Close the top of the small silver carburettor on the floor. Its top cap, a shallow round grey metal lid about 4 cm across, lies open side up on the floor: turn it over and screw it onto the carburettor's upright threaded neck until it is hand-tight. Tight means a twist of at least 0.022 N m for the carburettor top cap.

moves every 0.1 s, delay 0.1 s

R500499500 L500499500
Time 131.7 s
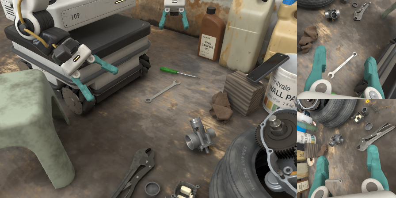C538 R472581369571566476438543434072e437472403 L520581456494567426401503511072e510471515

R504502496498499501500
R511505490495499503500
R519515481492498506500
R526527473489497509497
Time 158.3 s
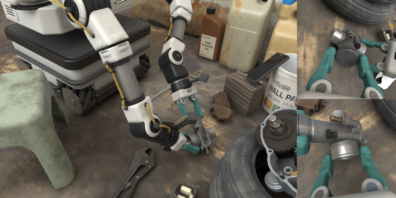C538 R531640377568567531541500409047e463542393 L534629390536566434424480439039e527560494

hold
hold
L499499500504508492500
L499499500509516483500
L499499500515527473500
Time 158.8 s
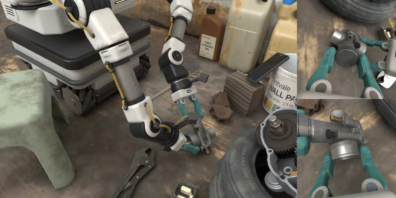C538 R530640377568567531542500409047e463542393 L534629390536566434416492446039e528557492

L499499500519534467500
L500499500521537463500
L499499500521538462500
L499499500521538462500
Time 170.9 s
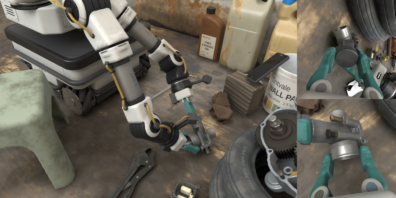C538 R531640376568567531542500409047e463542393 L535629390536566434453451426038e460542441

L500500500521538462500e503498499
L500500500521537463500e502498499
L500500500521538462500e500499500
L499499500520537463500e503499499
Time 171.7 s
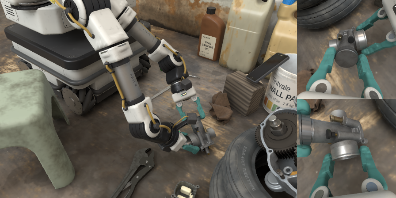C538 R530641377568567531542500409047e463542393 L534629390536566434412547499038e461541441

L500499500495491509500
L500499500490483517500
L501499501485473526500
L501499500482466533500
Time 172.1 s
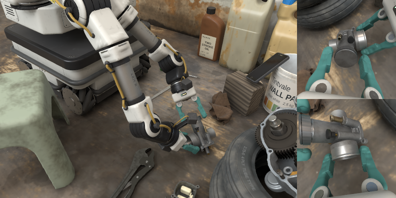C538 R530640377567567531541500409047e463542394 L534629390536566434407533483048e465537439

L501499500480463537500e539473497
L500499500479463538500
L500498500479463538500
L500498501480462538500
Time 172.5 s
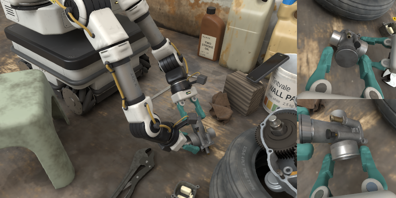C538 R531640377567567531541500409047e463542393 L535629390536566434426477437048e480527439

L501499501480462539500
L500500501479463538500
L500499500479463538500
L500499500479463538500
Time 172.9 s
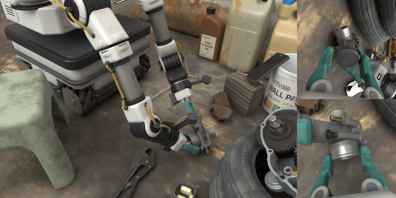C538 R531640377567567531542500409047e463542393 L535629390536566434489433427048e494522443

L500499501480463538500
L500499501479462538500
L500499500479463537500e536505522
L500500500479463537500
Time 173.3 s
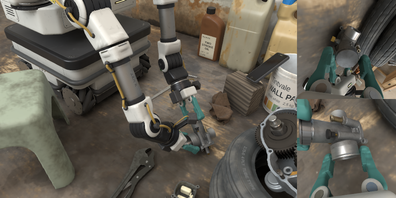C538 R531640377567567531542500409047e463542393 L535629390536566434559429461048e508521450

L500500500479463538500
L499500501479463539500
L500500501479463538500
L499500501479463537500
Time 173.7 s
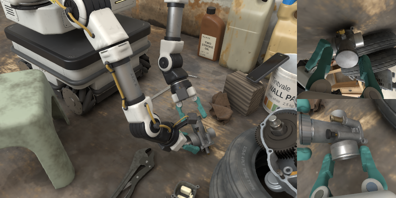C538 R531640377568567531541500409047e463542393 L535629390536566434593467518048e519525460

L499500501479462538500e524521532
L499500500479463538500
L500500500479463538500
L500499500479463537500
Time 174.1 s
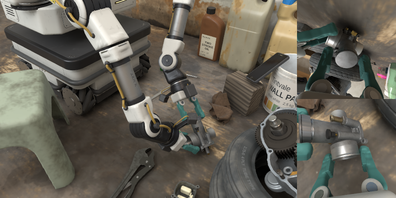C538 R531640377567567531542500409047e463542393 L534629390536566435572525565048e527534472

L500499501479462538500
L499499500479462538500e505537532
L499500500478463537500
L500500500478463536500
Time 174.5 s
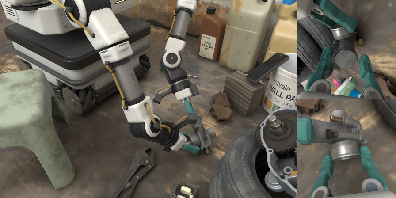C538 R531640377567567531541500409047e463542393 L534629390536567435507568573048e530547484

L500499500479463537500
L500499500479462537500e490532521
L500499500479463537500e493519512
L500499500479462537500e497507504
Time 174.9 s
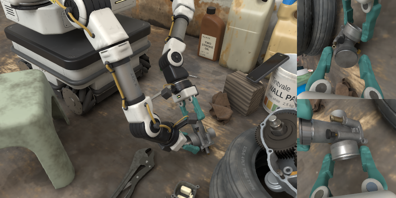C538 R531640377567567531542500409047e463542393 L534629390536567435439570537048e527559492

L500499500479462537500e499502501
L499499500479463536489e498503502
L500499500483471529500e499502501
L500499500488479521500e500499500
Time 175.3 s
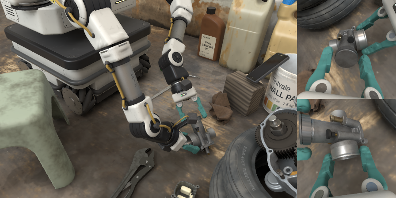C538 R531640377567567531541500409047e463542393 L535629390536566434407532481048e526560493

L500500501494489511500
hold
L500499500
L500499500500500500500
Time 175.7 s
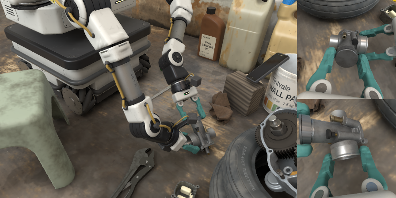C538 R531640377567567531541500409047e463542393 L535629390536566434407517466039e526560493

hold
hold
hold
L500499500504508492500
L499499500509516484500
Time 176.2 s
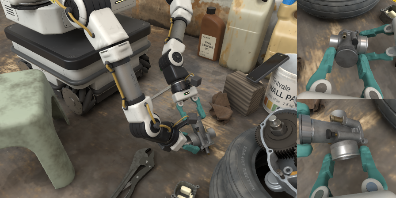C538 R531640377567567531541500409047e463542393 L535629390536566434407520469039e527559493

L499499500515526474500
L499499500518533467500
L499499500520537463500
L499499500521538463500
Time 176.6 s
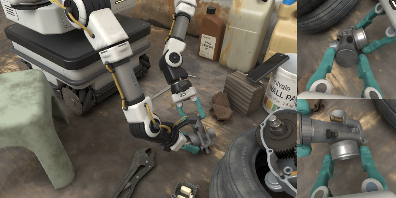C538 R530641377568567531542499409047e463542393 L535629390536566434421559516039e530547484

L499499500521537463500
L499500500521538463500
L499500500520537463500
L499500500521537463500
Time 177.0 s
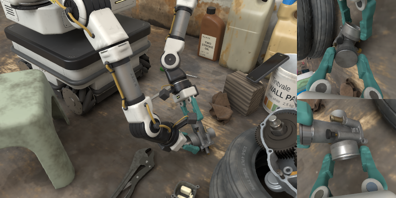C538 R530641377567567531542499409047e463542393 L534629390536566434480575563039e528534472

L499500500521537463500
L500500500521537463500
L500500501521538463500
L500500501520537463500
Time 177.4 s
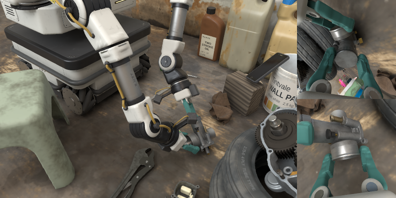C538 R530640377567567531542500409047e463542393 L535629390536566434550546573039e520526460

L500500501521537463500
L499500500521536463500
L500500500521537463500
L500500500520537463500
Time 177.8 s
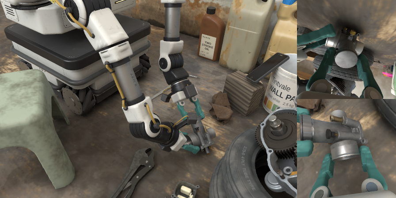C538 R531640377568567531542500409047e463542393 L535629390536566434591491540039e508522451

L500500500520537462500
L499500500520537462500
L499499500521536463500
L500499500494490510500
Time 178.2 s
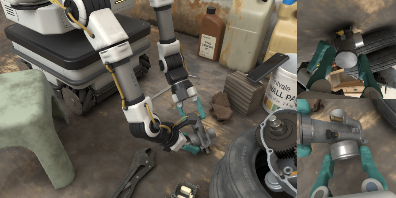C538 R530641376568567530541500409047e463542393 L535629390536566434579441483040e495522443

hold
hold
hold
hold
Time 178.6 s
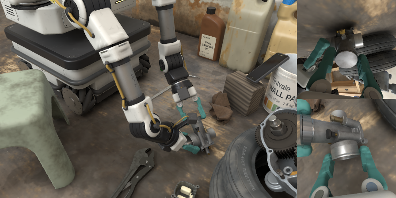C538 R531640376568567531542500409047e463542393 L535629390536565433591459508039e501521446

L499499500503504496500
L500499500505509491500
L500499500506511489500
L500499500506511489500
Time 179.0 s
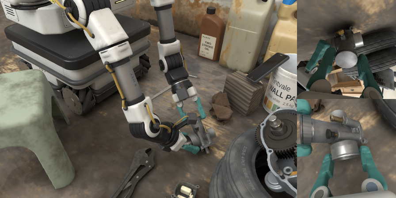C538 R531640376568567531541500409047e463542393 L535629390536566434587450497039e498522445

L500499500506511489500
L500499500506511489500
L500499500505509490500
L500499500504508492500
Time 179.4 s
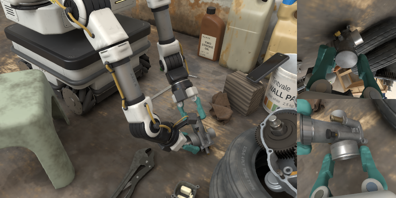C538 R530640376568567531541500409047e463542393 L535629390536566434577439481039e494522443

L500499500503506494500
L500499500502504495500
L499500500501502497500
hold
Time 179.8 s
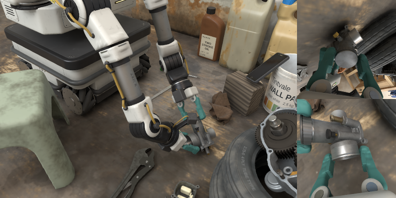C538 R530640376568567530541500409047e463542393 L535629390536566434571435474039e492523442

hold
R500499500500500500500 L500499500500500500518
hold
hold
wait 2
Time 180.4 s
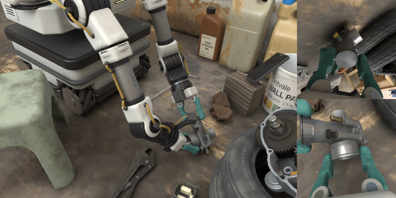C538 R530640376568567530542499409047e463542393 L535629390536566434571435474043e492523442

hold
hold
hold
R500499501499500499500 L497494505
R500499501498500499500 L495488511
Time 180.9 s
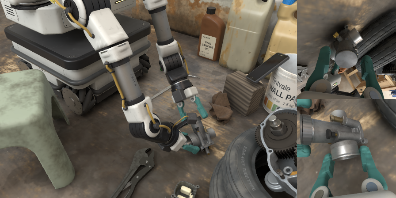C538 R530641376568567530542499409047e463542393 L535629390536566434571435474057e492522442

R500499501498500499500 L492481516
L490474519
L488466522
R499499500500500500519 L487462523
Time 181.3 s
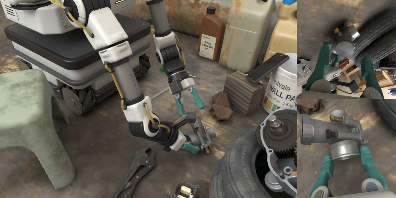C538 R531641377569567529541497409047e463541393 L531621397536566434571435474057e490510443

L488463521
L490467518
L493475513
R499498500 L495483509
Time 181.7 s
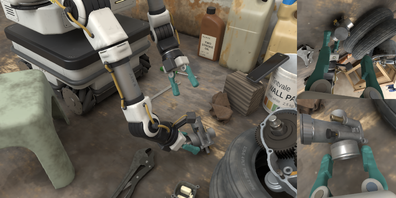C538 R530641377569567529541497409066e463541393 L527607405536566434571435474057e487497447

R495493498 L497491504
R491486496
R487478494 L500499500
R484471493
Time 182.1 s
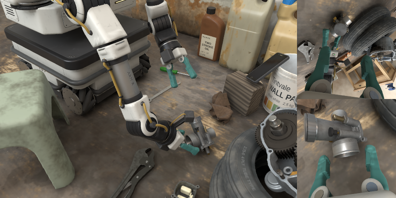C538 R528637376569567529541497409066e463535391 L526604406536566434571435474057e486495448

R484462493
R485456494
R487455494
R488460495
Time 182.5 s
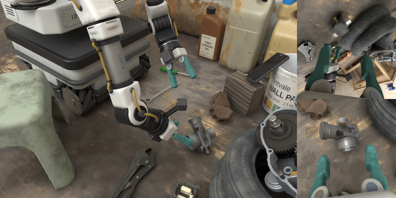C538 R522622373569567528541496409066e461517389 L526604406536566434571435474057e487495448

R491470497
R494480498
R497489499
hold
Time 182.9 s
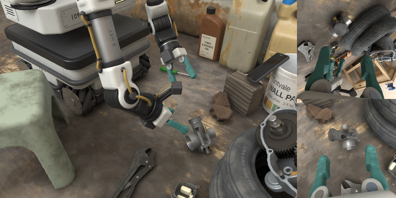C538 R518612372569567529541496409066e460509389 L526604406536566434571435474057e487495448

R500499501
hold
hold
hold
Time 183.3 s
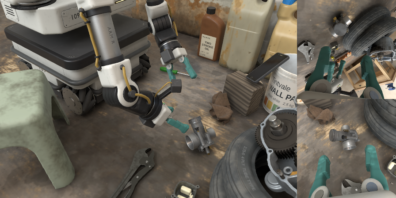C538 R518611372569567529541497409066e460509390 L526604406536566434571435474057e486495448

hold
hold
hold
hold
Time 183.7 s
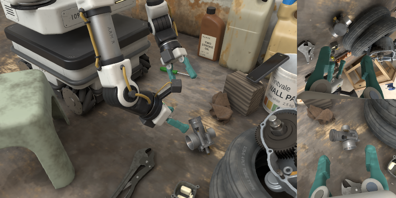C538 R518611372569567529541497409066e460509390 L526604406536566434571435474057e486495448

done
